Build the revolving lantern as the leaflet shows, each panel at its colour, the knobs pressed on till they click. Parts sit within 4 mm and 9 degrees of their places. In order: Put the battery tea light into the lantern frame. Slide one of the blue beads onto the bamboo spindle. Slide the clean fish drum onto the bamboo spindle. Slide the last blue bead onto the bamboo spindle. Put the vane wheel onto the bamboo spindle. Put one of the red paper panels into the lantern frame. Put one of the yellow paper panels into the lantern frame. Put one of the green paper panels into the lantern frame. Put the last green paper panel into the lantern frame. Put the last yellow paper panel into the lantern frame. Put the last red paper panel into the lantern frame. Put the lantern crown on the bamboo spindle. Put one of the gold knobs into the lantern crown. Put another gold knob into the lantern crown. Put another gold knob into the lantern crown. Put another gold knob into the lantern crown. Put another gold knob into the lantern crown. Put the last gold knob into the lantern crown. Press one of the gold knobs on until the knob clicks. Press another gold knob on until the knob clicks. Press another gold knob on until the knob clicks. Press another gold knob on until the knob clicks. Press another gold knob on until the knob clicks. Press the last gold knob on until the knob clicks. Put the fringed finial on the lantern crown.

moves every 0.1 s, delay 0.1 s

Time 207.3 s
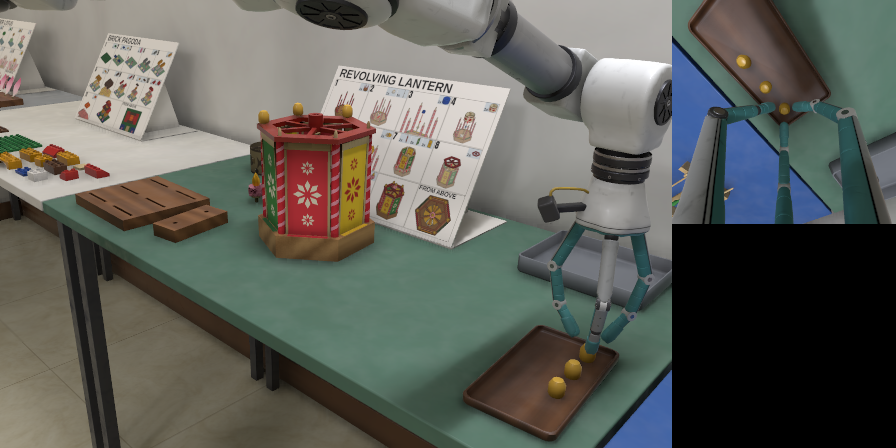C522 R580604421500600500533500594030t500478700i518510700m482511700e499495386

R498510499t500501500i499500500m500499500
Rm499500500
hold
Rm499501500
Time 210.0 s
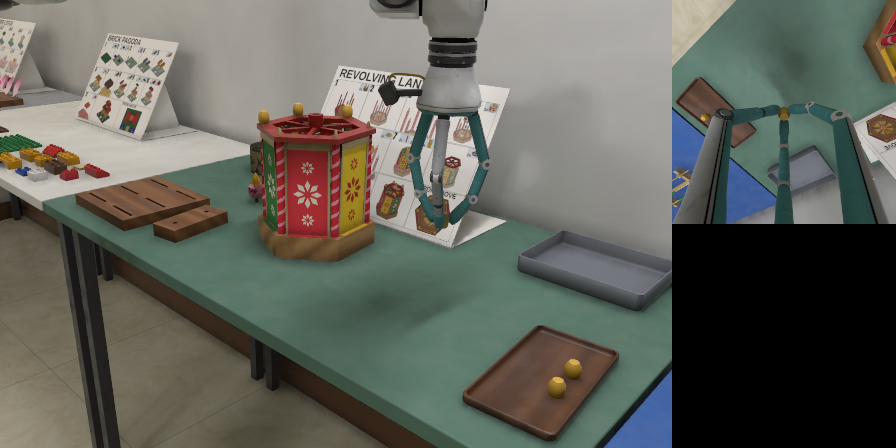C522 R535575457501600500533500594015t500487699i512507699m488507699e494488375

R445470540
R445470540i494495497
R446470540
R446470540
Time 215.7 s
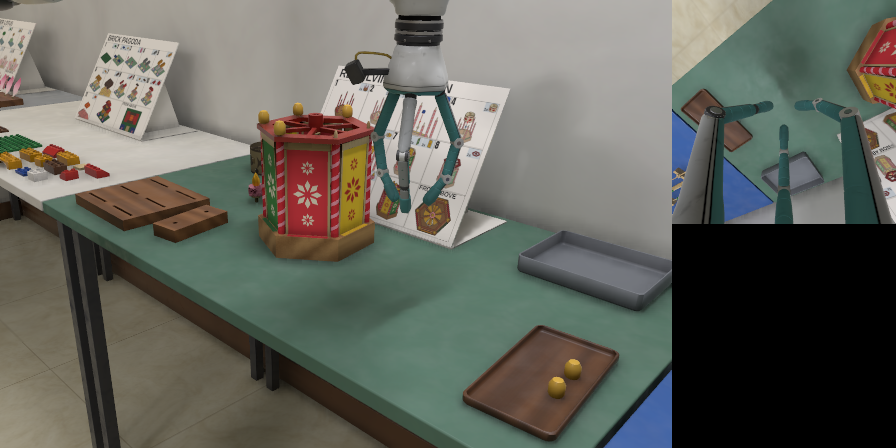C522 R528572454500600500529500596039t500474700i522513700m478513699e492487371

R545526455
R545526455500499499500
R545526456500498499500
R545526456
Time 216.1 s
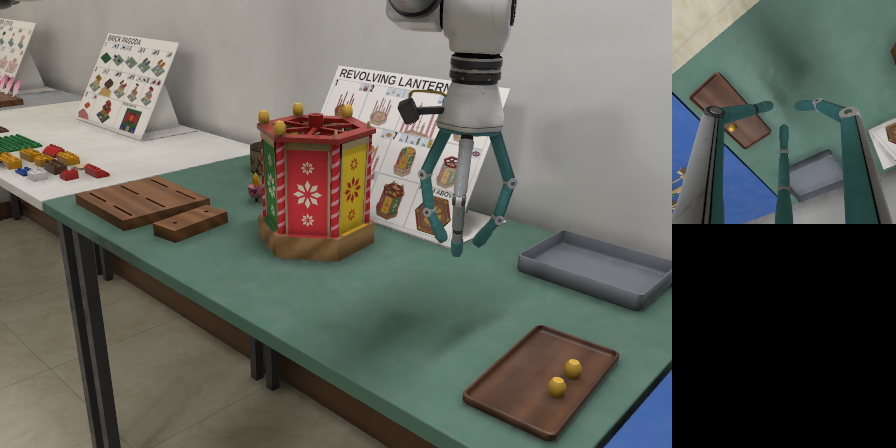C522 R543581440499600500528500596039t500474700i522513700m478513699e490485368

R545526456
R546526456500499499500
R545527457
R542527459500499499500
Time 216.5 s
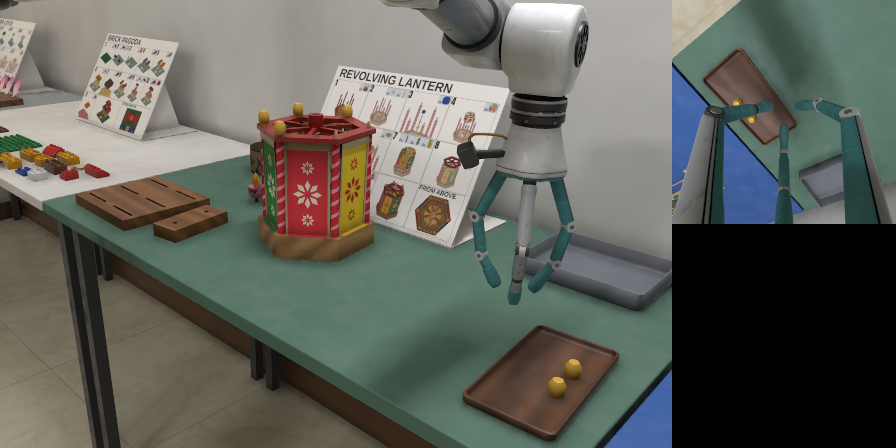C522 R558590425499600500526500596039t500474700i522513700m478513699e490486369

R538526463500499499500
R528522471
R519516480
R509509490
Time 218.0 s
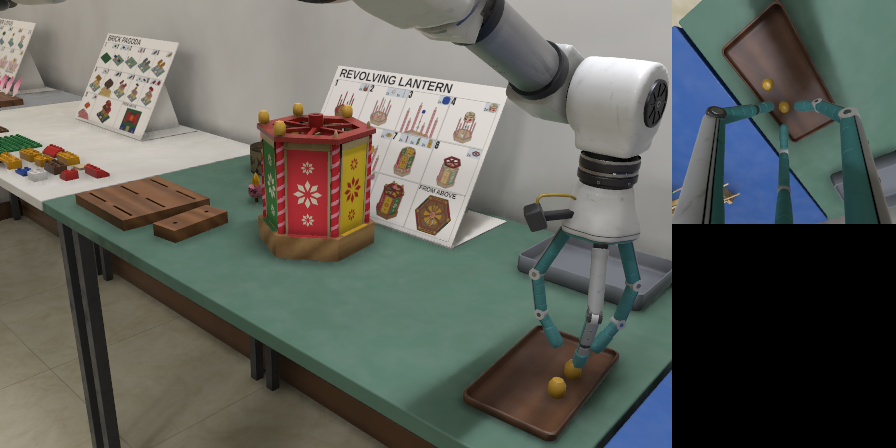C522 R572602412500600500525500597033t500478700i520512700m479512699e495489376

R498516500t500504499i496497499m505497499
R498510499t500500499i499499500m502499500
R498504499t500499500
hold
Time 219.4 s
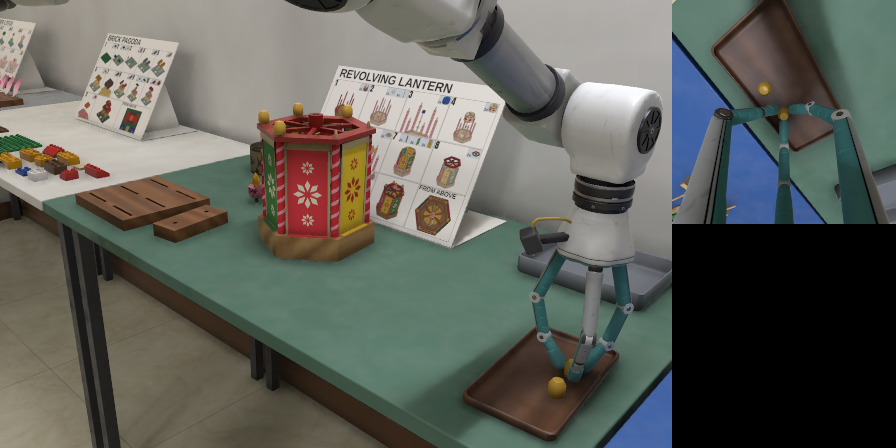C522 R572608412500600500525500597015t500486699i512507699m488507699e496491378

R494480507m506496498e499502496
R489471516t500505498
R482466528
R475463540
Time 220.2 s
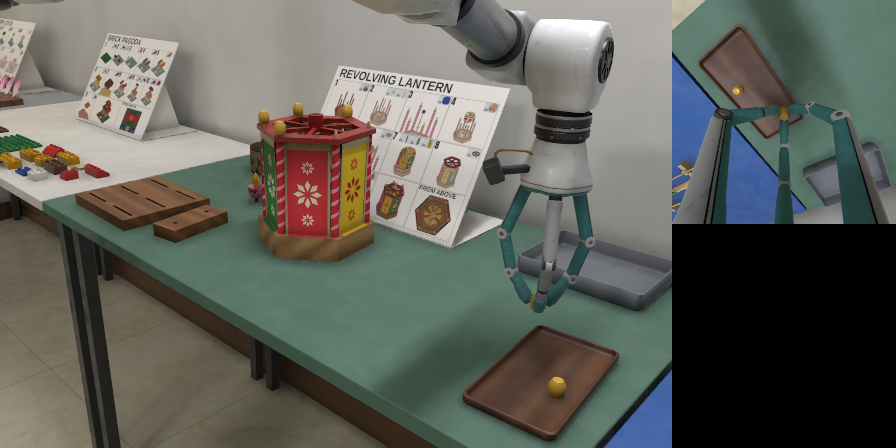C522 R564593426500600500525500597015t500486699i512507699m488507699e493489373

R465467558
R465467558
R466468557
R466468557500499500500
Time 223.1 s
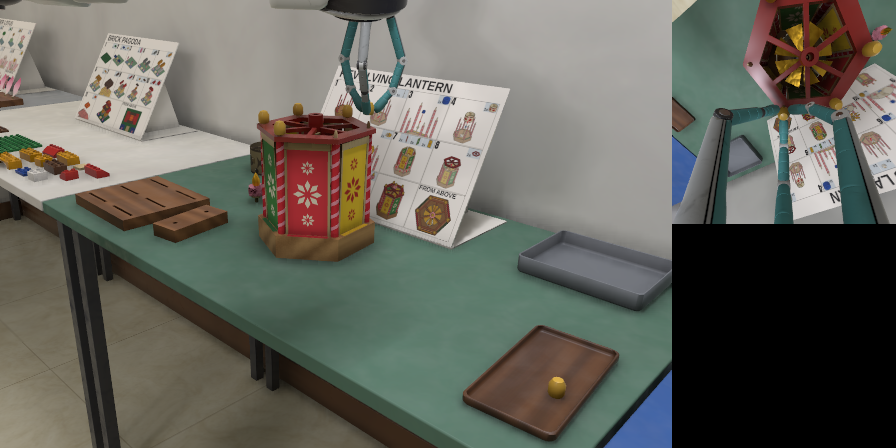C522 R515551516500600500525500597015t500486699i512507699m488507699e505496426

R499510500
R499509499
R498509499
hold
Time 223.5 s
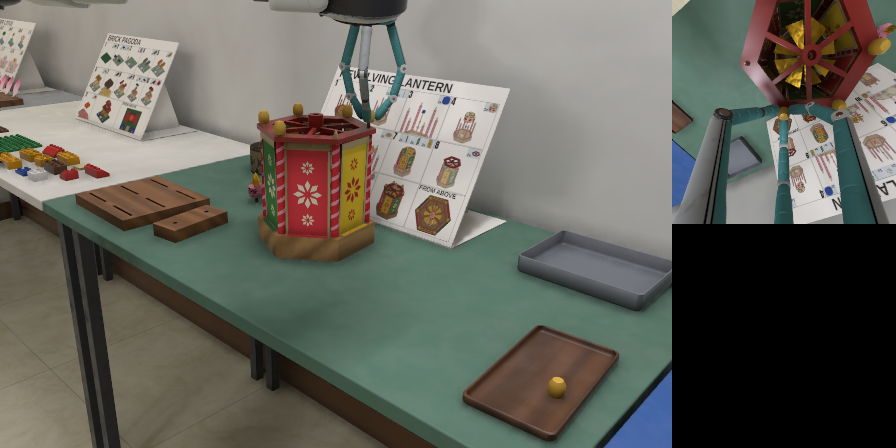C522 R515554516500600500525500597015t500486699i512507699m488507699e505497425

hold
hold
hold
Rt500502499i497498499m504498498
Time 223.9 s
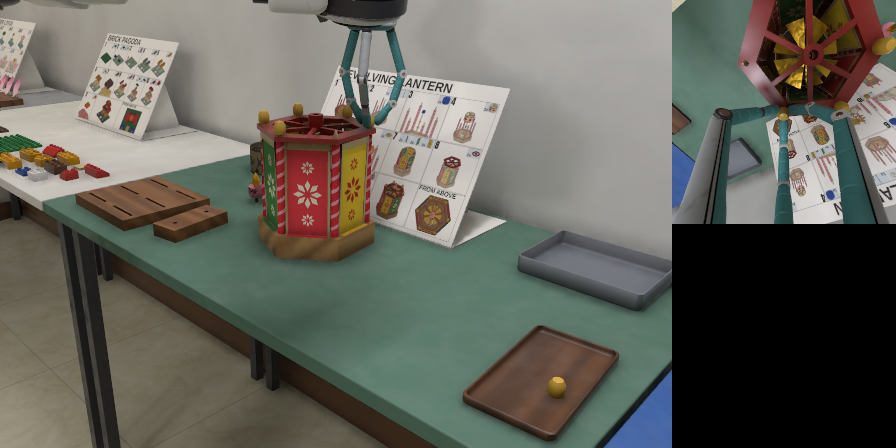C522 R515556516500600500525500597015t500486699i511507699m488507699e505498425

R499498499t500501500i500500501m501500500
Rt500499500i501501500m499501500
Rt500498500i501501500m498501500
Rt500498500i502501499m498501500
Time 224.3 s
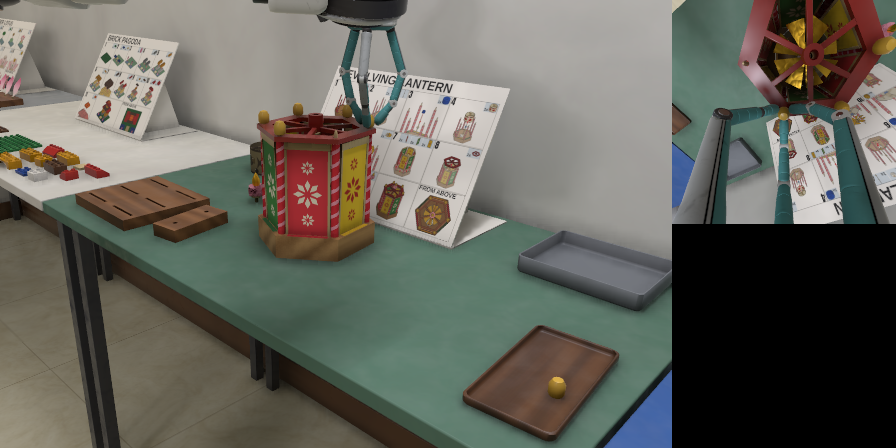C522 R515556516500600500525500597018t500485699i513508700m487508699e505498425

R498497500t500497500i502501500m497501500
R498492500t500492500i507504500m493504500
R499485499t500492500i508504500m493504500
R501479493
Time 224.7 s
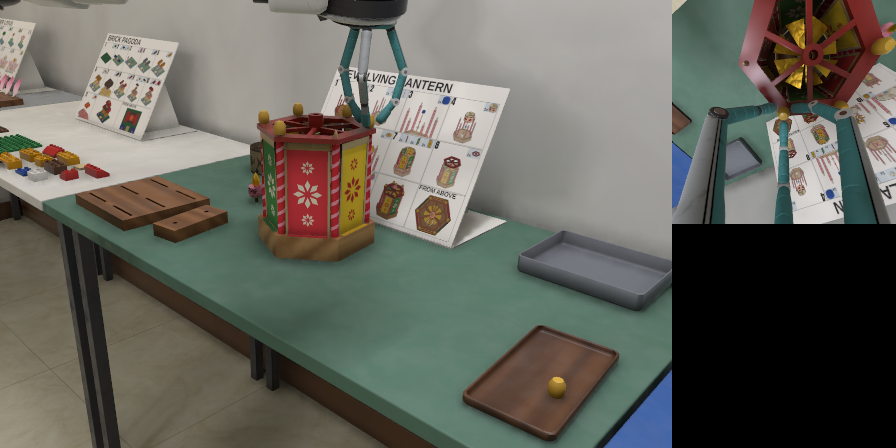C522 R515555516500600500525500597030t500478699i518511699m481510699e505498425

R504477485t500498500
R511485469m499501500
R517496456
R523509445
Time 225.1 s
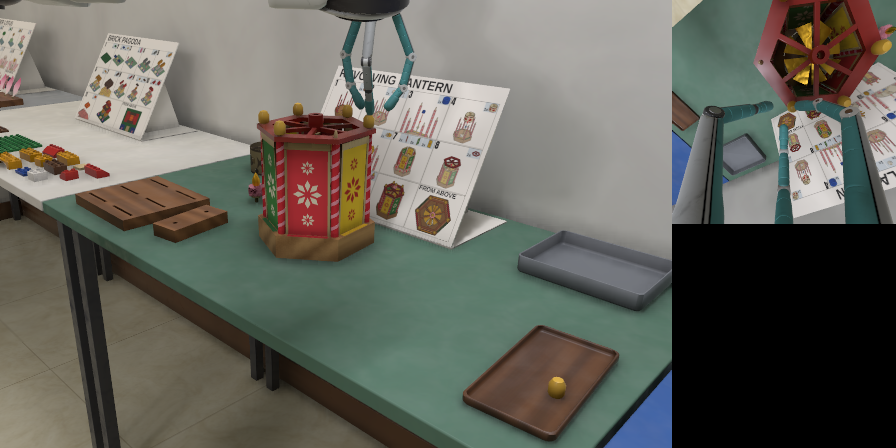C522 R517549512500600500525500597038t500475699i522513699m478512699e505496422

R525518440
R526523438
R526526438
R526527439
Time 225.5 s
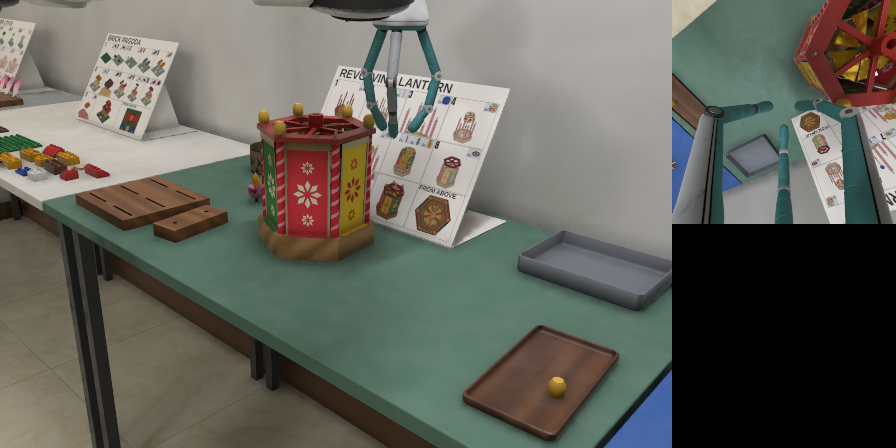C522 R525554493500600500525500597039t500474699i522513699m478513699e504495404

R526527440
R526528440
R526528439
R526528439e485493462
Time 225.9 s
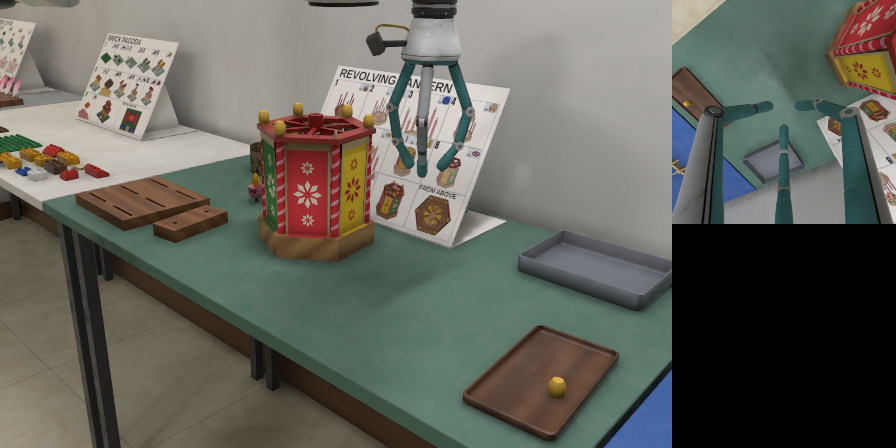C522 R534565471500600500525500597039t500474699i522513699m478513699e500492387

R526527439
R526527440
R526528439
R526528439
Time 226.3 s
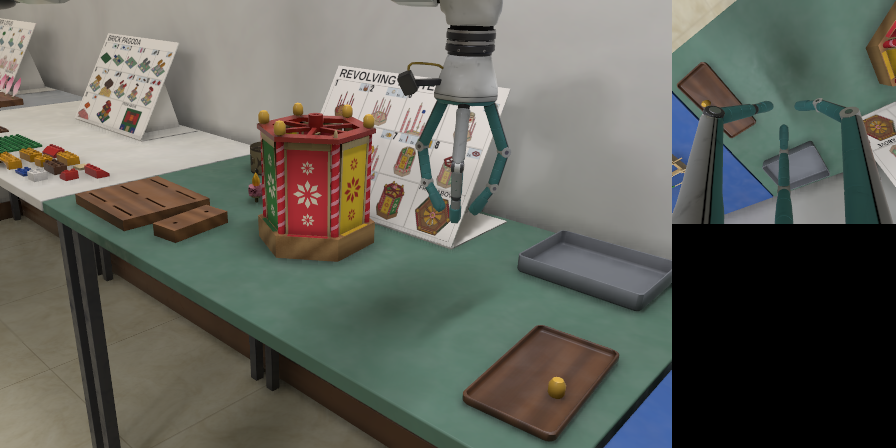C522 R543574451500600500525500597039t500474699i522513699m478513699e494489375

R526528439
R526528440
R526528440
R526529440
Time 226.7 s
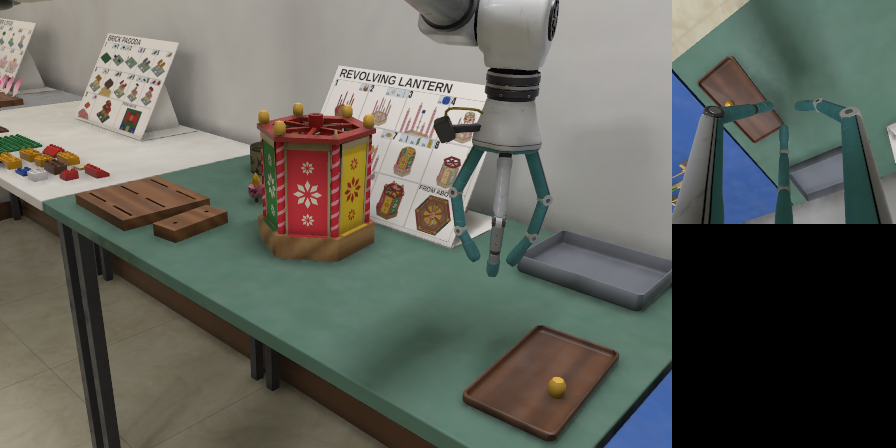C522 R552584431500600500525500597039t500474699i522513699m478513699e490486367

R526529440
R524529443
R522528448e503508503
R517523460
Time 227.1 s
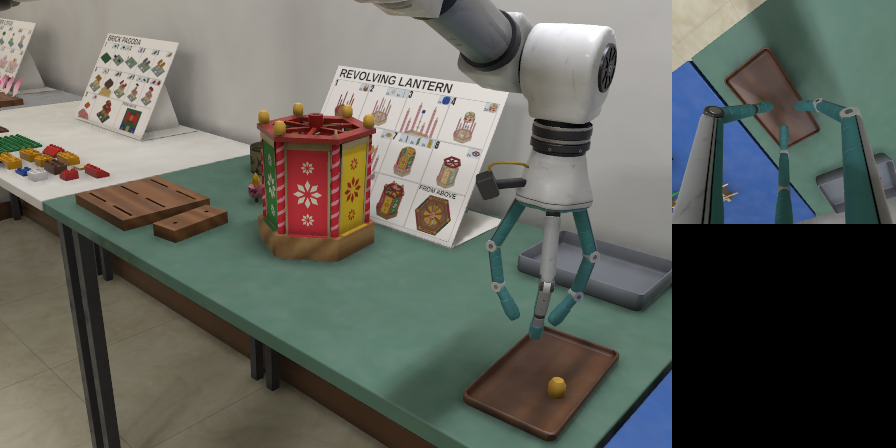C522 R560594412500600500525500597039t500474699i522513699m478513699e488485365

R511518473
R505510486
hold
hold
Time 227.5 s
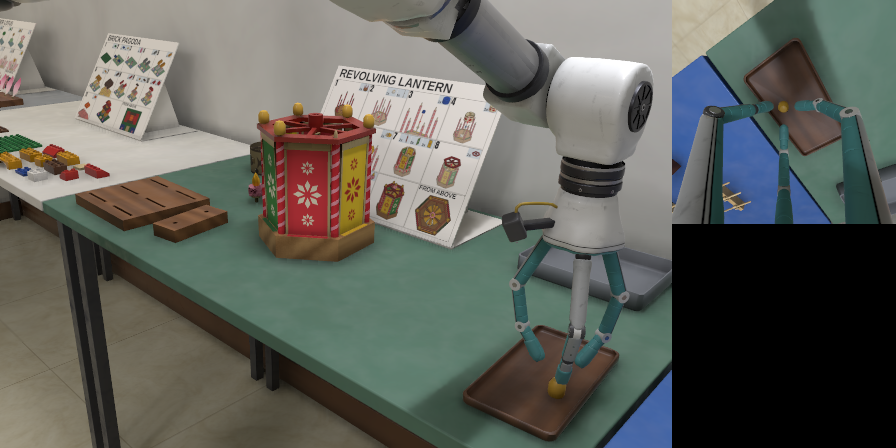C522 R564600403500600500525500597039t500474699i522513699m478513699e488487365

hold
hold
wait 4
R498507500t500504500i496498500m504498500
R498515500
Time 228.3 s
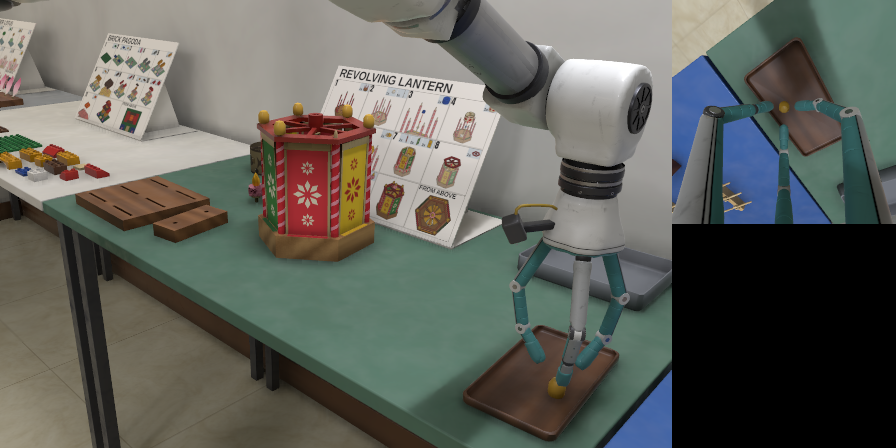C522 R564601403500600500525500597038t500475699i522513699m478513699e488487365

R498520500t500504500m504498500
R499517500i498499499m503498499
R498510499t500505499i494496498m507496498
R498504500t500501500i499500500m501499500
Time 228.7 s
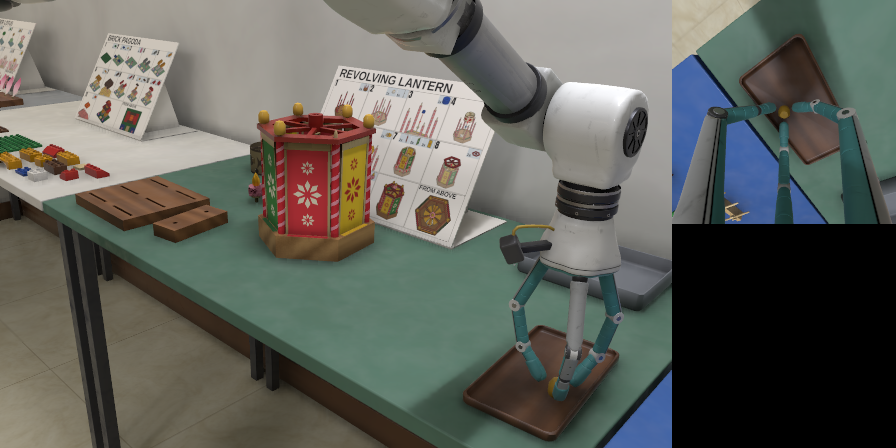C522 R565607403500600500525500597028t500479699i518510698m483510699e490488368

Rt500504499i496497499m505497499
Rt500498501i502501502m497502502
Rm497502501
Rt500498501
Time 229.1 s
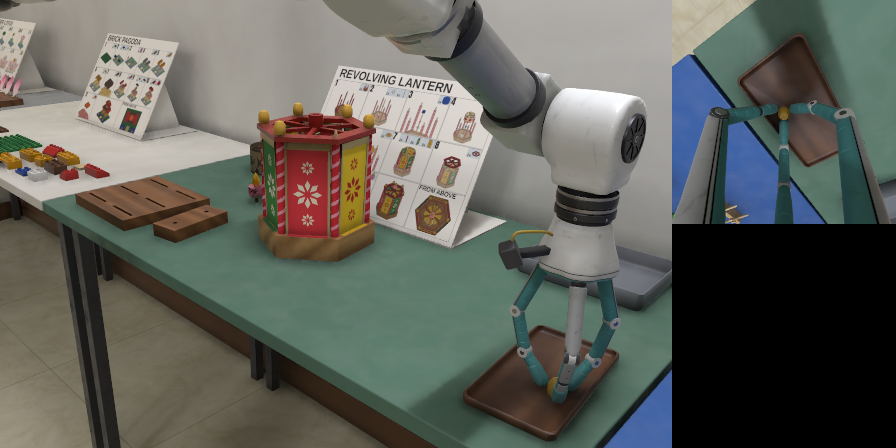C522 R564608403500600500525500597023t500481699i516509699m485509699e490488368

Rt500505500i496498500m504497500
Rm504497500
Rt500505500i496498500m504497500
Rt500503499i496497499m504498499
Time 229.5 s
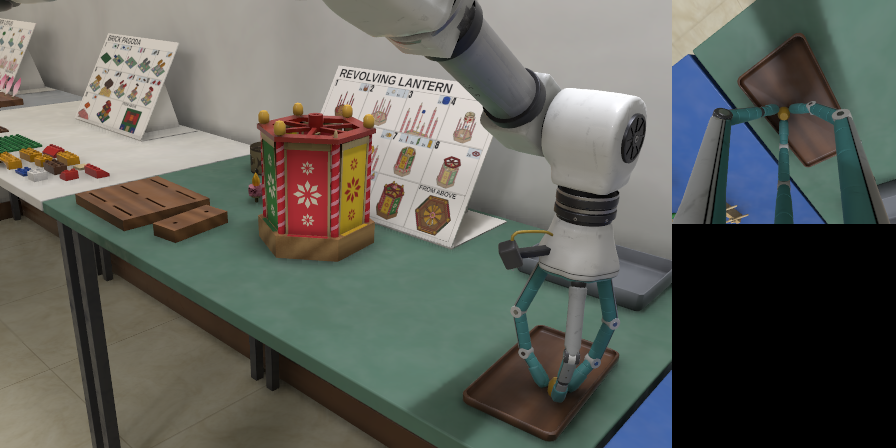C522 R564608403500600500525500597019t500485700i514508699m486508700e490488368

Rt500505498i493496497m507496497
hold
R498495500t500506499i493496498m507496498
R497489501
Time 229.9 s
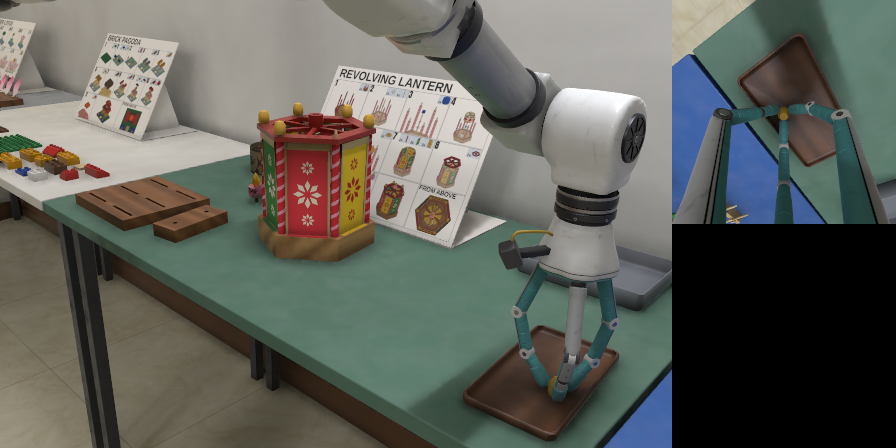C522 R564608403500600500525500597015t500486699i512507699m488507699e490488368

R494480506
R489472513t500505498
R482467525
R474464536t500504499i494496498m505496498
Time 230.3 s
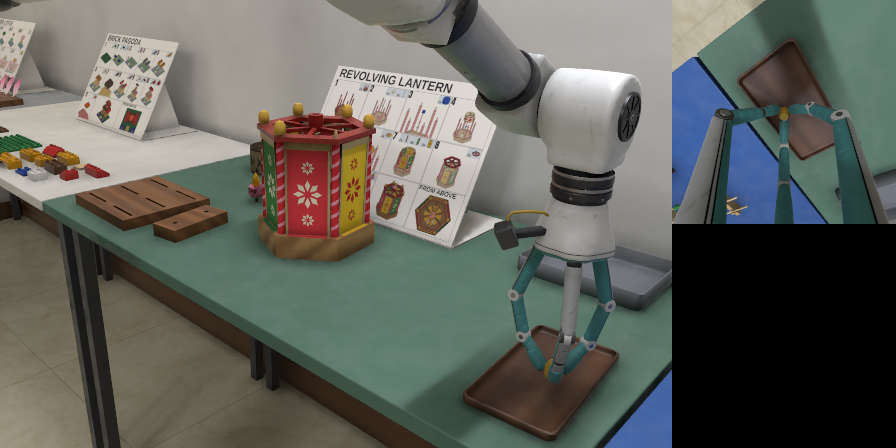C522 R563603405500600500525500597015t500486699i512507699m488507699e489487366

R467463545
R464464549t500505498i493496497m506495497e498499497
R463465552m506496498e501502501
R463466553t500505498
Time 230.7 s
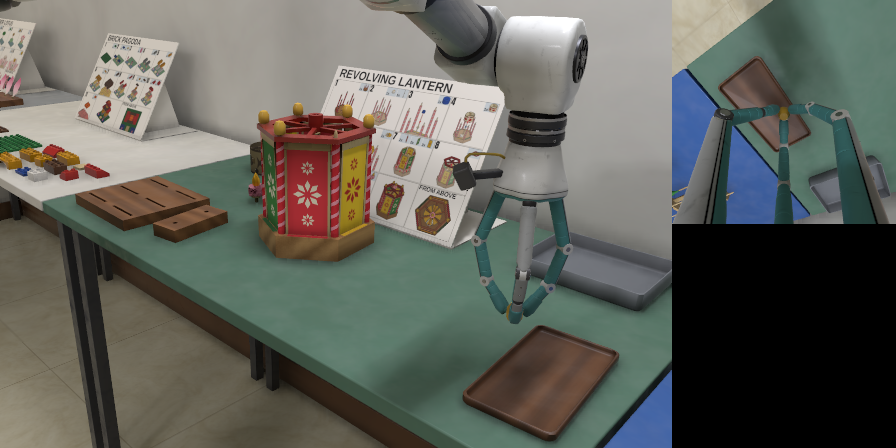C522 R553590420501600500525500597015t500486699i512507699m488507699e486484363

R463467553i494496498
R462467553
R462467553
R462467553
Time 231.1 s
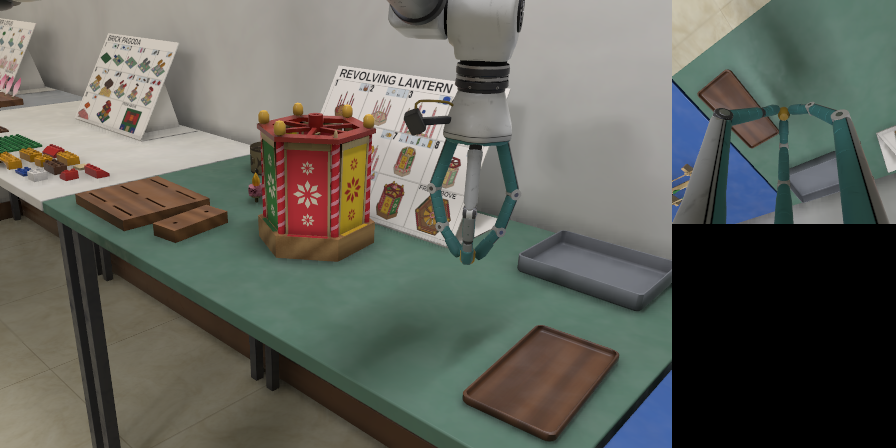C522 R541580438501600500525500597015t500486699i512507699m488507699e487485364

R462467553
R462467553
R462467553
R462468553
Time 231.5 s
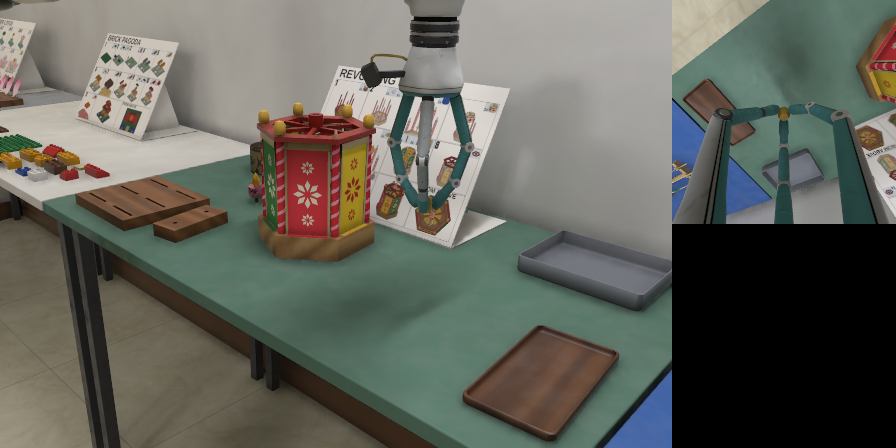C522 R530569455501600500525500597015t500486699i512507699m488507699e491486370

R462468553
R462468553
R462468553
R462468553
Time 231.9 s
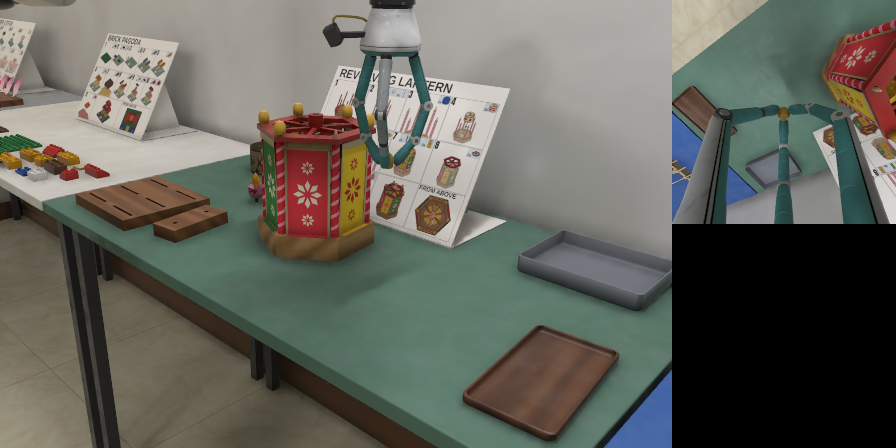C522 R518559473501600500525500597015t500486699i512507699m488507699e497490381

R462472552
R463477551
R468485544e510505545
R475494533e505504534
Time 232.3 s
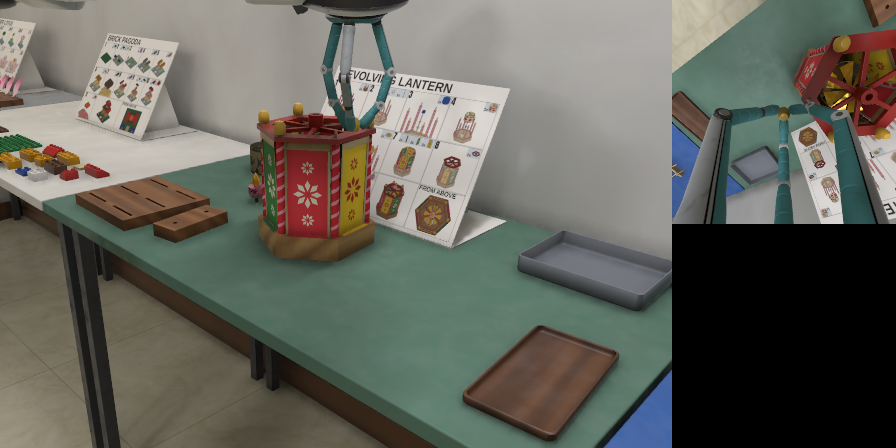C522 R506551491500600500525500597015t500486699i512507699m488507699e503494398

R484499520e503500518
R491501509e501501507
Re500502502
hold
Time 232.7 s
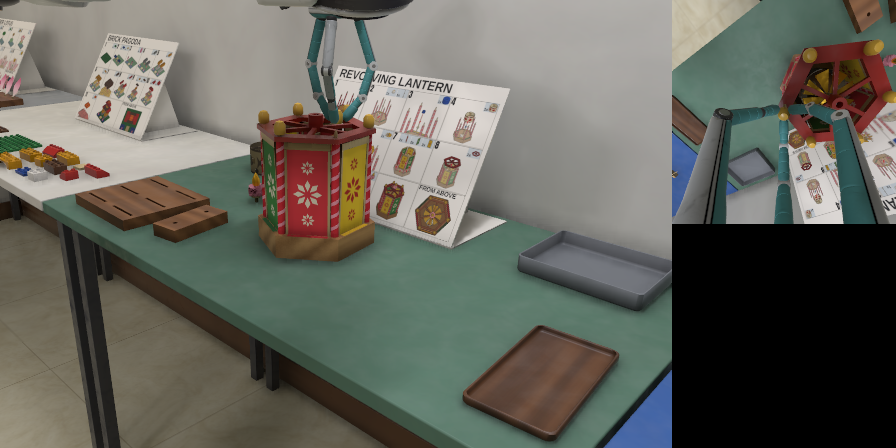C522 R501550498500600500525500597015t500486699i512507699m488507699e505495408

Ri494495498m507496498
hold
hold
hold
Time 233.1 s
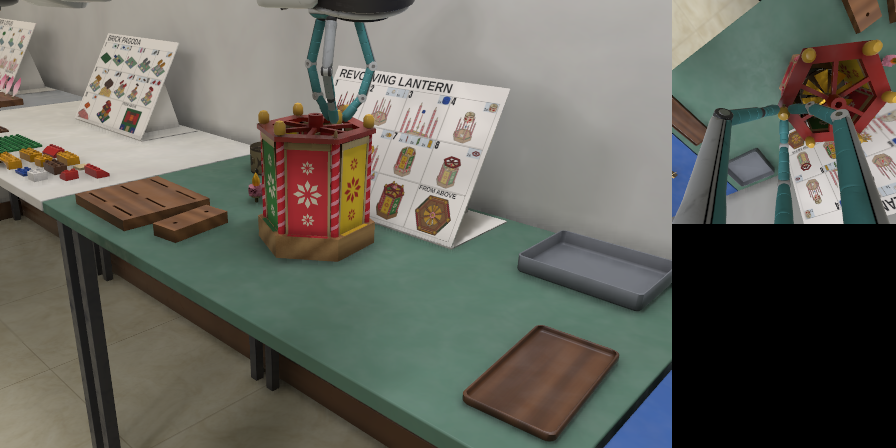C522 R501550498500600500525500597015t500486699i512507699m488507699e505495408

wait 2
R498502499
R498506499
R498509499
R498509500t500505499m506495497
R498509500
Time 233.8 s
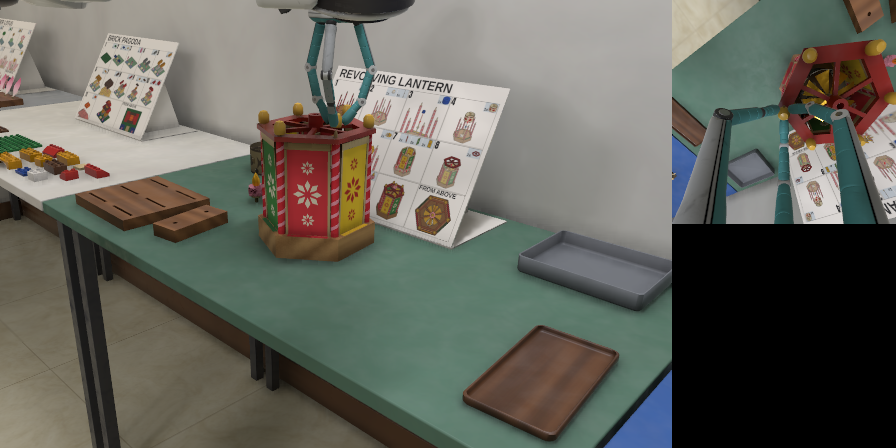C522 R501552498500600500525500597015t500486699i512507699m488507699e505496407

R498508499
R499506499
hold
hold
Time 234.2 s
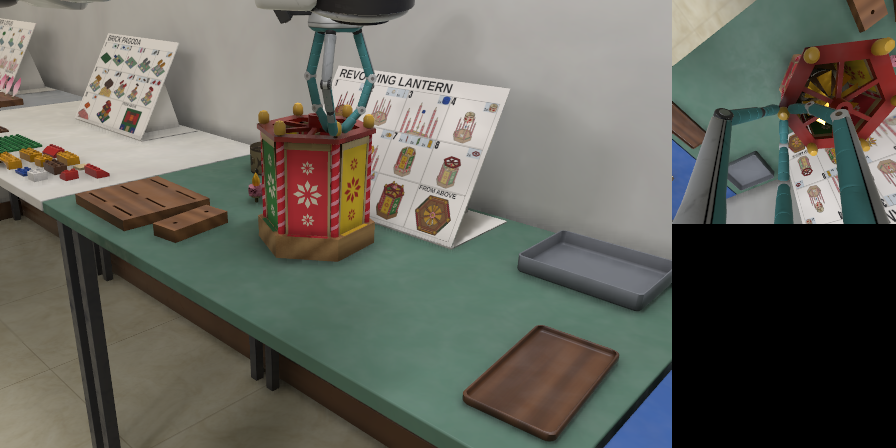C522 R501555498500600500525500597015t500486699i512506699m488506699e504496407

hold
Rt500504499i495497498m504497499
R498498500t500501500i498499500m501499500
Rt500499500i501500500m499500500
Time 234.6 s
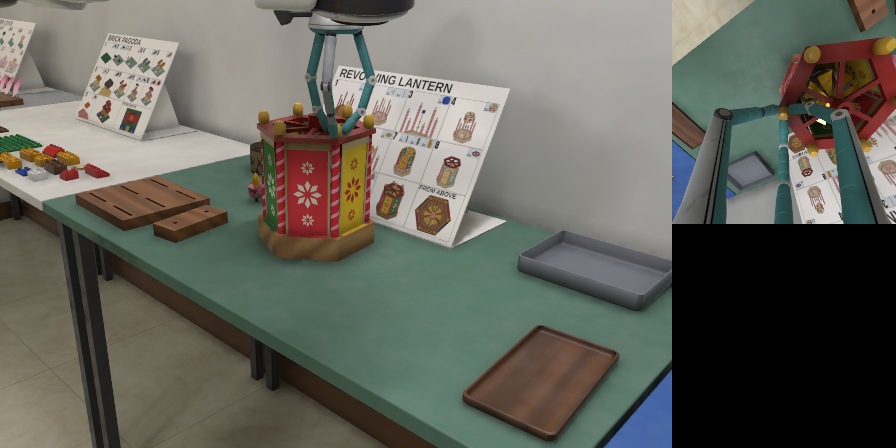C522 R501556498500600500525500597015t500486699i512506699m488507699e504496407

Rt500499500i501501500m499501500
R499498499t500498500i502501500m499501500
R499497499t500498500i502501500m498501500
R499492499t500497500i503502500m497502500
R498487499i503502500
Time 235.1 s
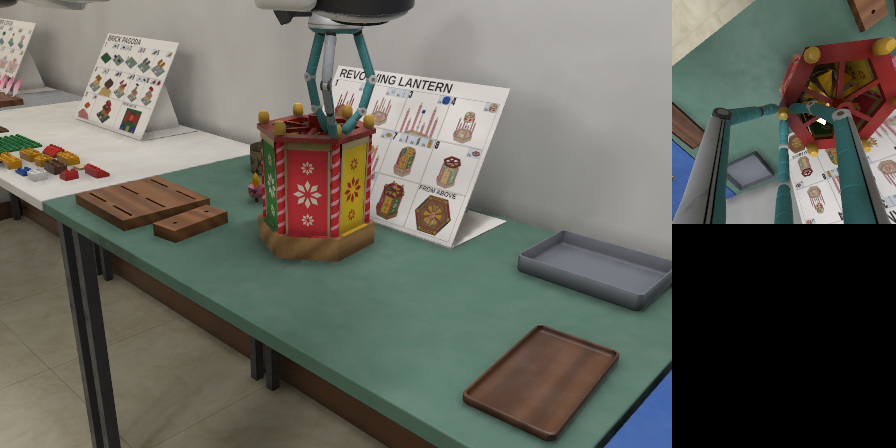C522 R501556498500600500525500597020t500483700i514508700m486508699e504496407

R498482500t500498500
R498482500
R499486500
hold
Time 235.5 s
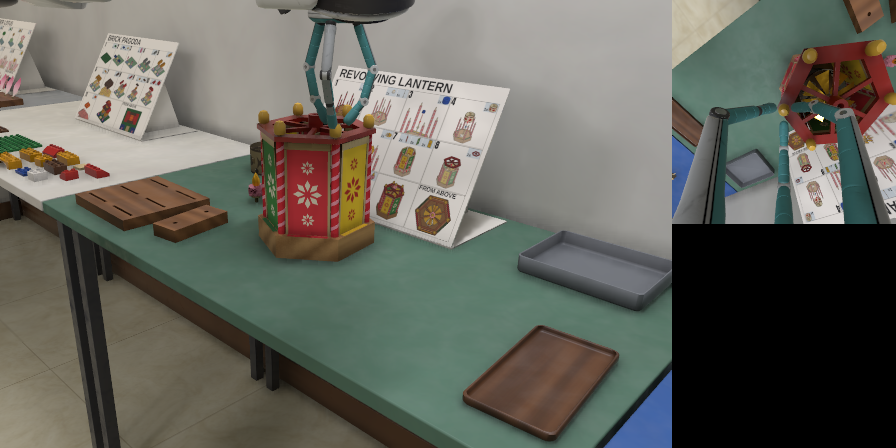C522 R501551498500600500525500597026t500480700i517510700m483509699e505496408

R499496499
hold
hold
Rt500502501i497499500m502499500
hold
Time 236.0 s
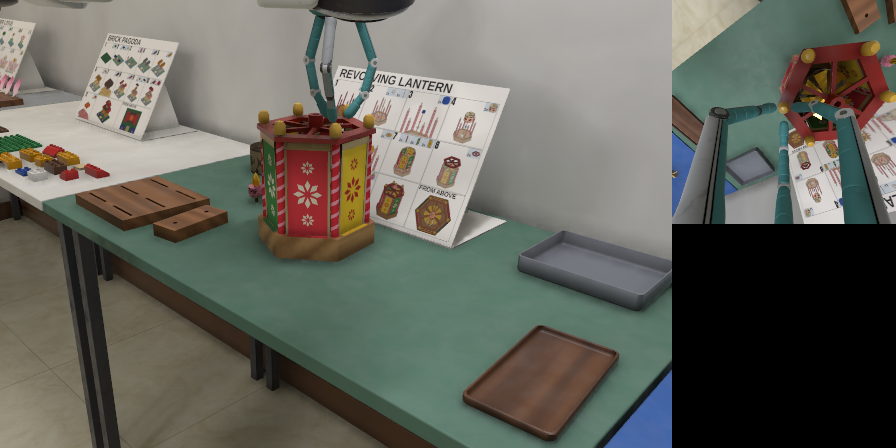C522 R501549498500600500525500597027t500480700i517510700m483509699e505495408

Rm502499500
Rt500503500i497498500m502499500
Rt500504500m502499500
Ri497498500m503499500
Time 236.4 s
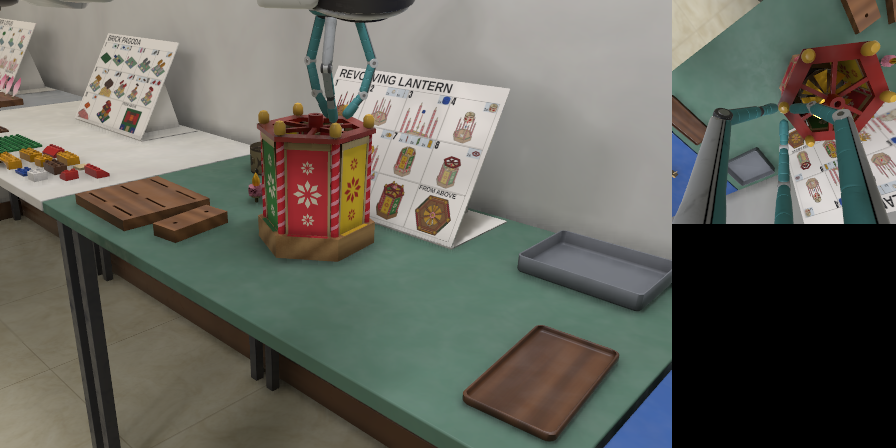C522 R501549498500600500525500597019t500484701i513508700m486508699e505495408

Rt500504499i497498499m503498500
Rt500504499i497498499m503498500
Rt500504499i497498499m503498499
Rt500503500i497498500m503498500
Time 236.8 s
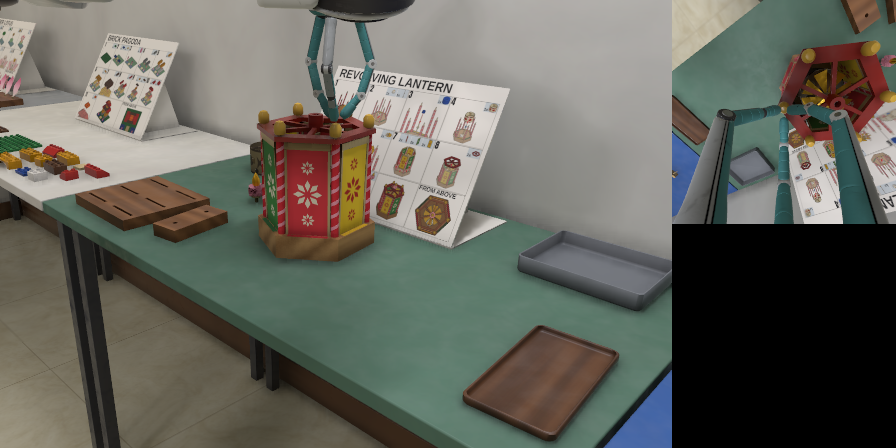C522 R501549498500600500525500597010t500489700i510506699m490506699e505495408

Rt500503500m503498500
Rt500503500i497498500m503498500
Rt500504499i497498499m504498499
Rt500504499i496498499m504498499
R498500499
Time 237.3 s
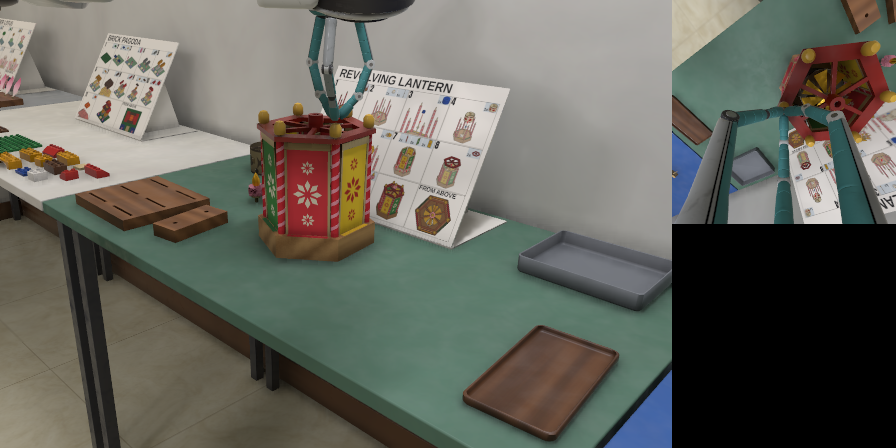C522 R501549498500600500525500597001t500494699i506503699m494503699e505495408

R498504500
R498509500
R498514500
R498516499
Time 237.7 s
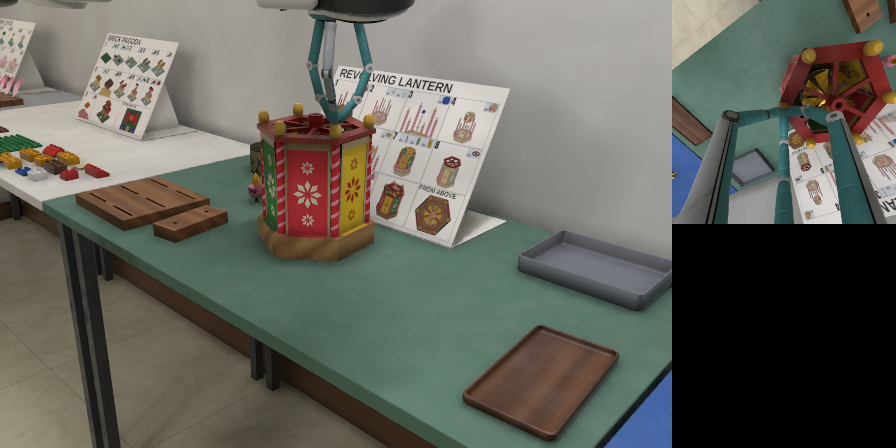C522 R501551498500600500525500597000t500494699i506503699m494503699e505496408

R498516499m503498499
R499516499t500502499i498499499m502499499
R499516500499500501500t500502500
R499512500
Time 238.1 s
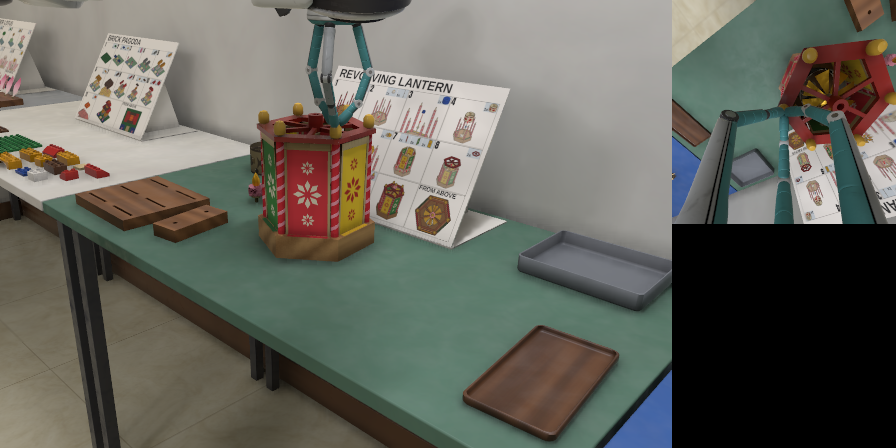C522 R501553498501600501525499597002t500493699i506504698m494504698e505496407

R499507500
R499498500
R500488502
R505482508
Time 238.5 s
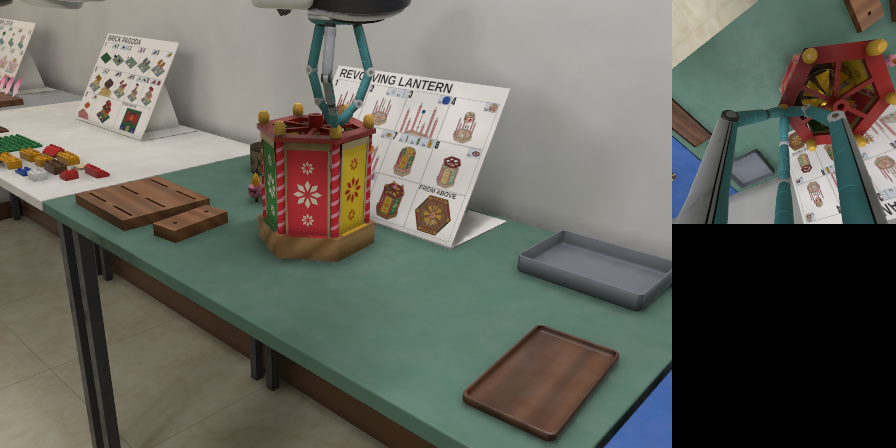C522 R501552498500600500525500597001t500494699i506504698m494504698e505496407

R512480518
R520485529e502498530
R528491539
R529498540
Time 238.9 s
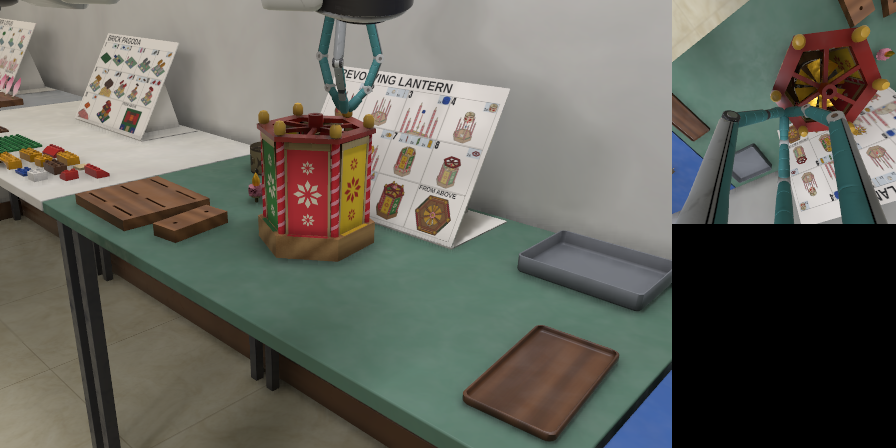C522 R506547504500600500525500597000t500494699i506504698m494504698e505496413

R525504534
R516511523
R508518512
R502522504
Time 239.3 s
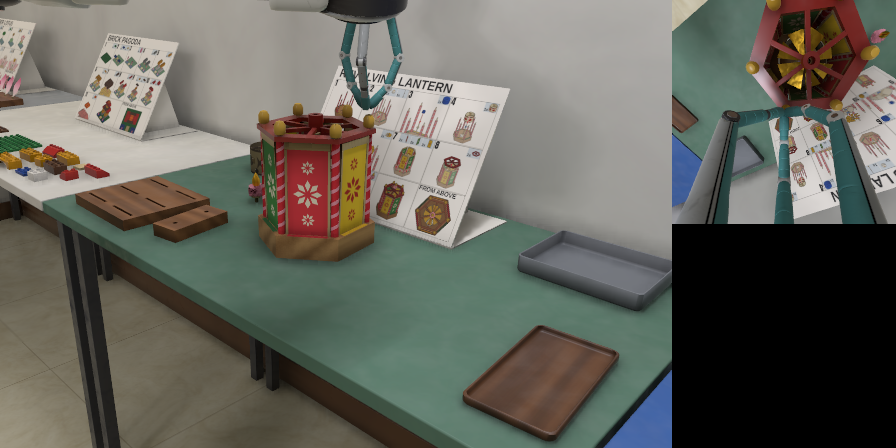C522 R515549515499600500525501597000t500494699i506504698m494504698e505497425

R500521500
R499517499
Rt500501500i499499500m502499500
R499513500
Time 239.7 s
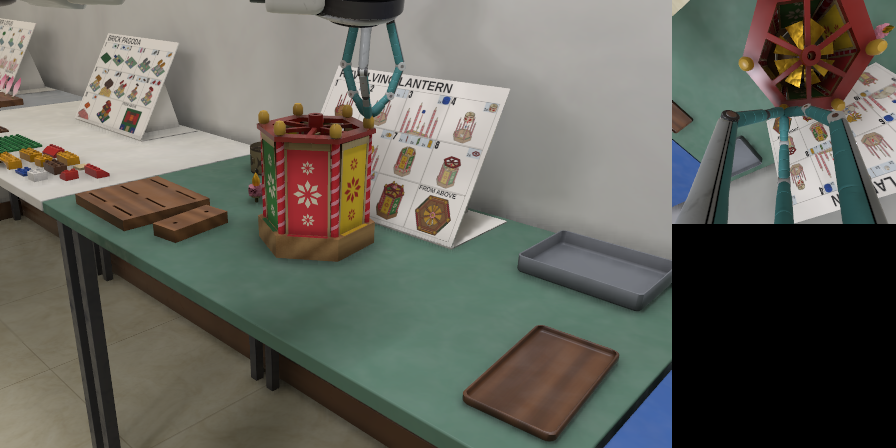C522 R515552516501600501525499597002t500494699i506504698m493504698e505498426

R499507500
R499499500m502499500
R498488502
R495482509
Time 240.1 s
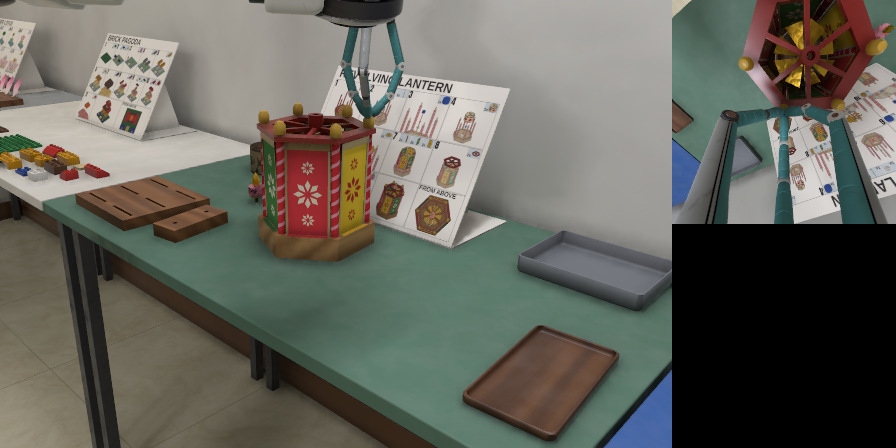C522 R515552516500600500525500597002t500493699i506504698m494504698e505498426

R489480520
R482484533
R478491545
R477498547
